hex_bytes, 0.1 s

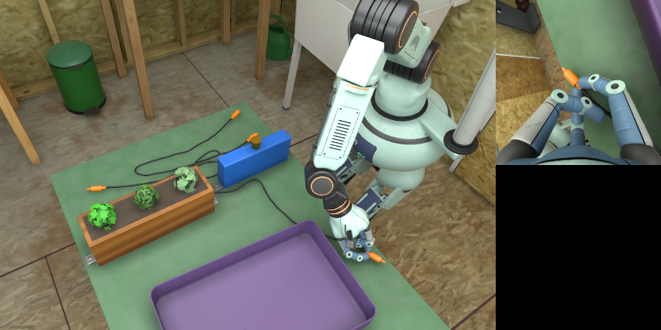R 341 896 476, 57 74 -35, -63 67 40, 16, tips 0 28 101, 10 3 142, -9 3 143. Base. Camera 1723, 3 77 64, 100 -4 0

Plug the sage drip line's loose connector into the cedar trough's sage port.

7AA8296FA7F3837851FEB800800800800800800800800800800800800
